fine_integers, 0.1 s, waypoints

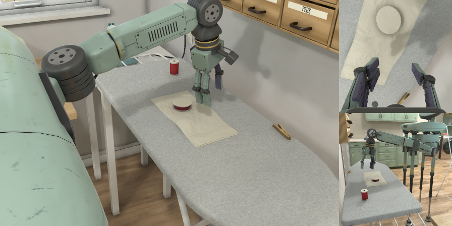R 469 -684 963, 6 -19 -98, 44 -88 20, 72. Camera -326 -158 1429, 78 -39 -49, -44 -90 1
46896,-68381,96289,28609,6701,283,7175

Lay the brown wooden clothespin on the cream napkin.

43812,-70176,96289,26788,10602,-675,7178
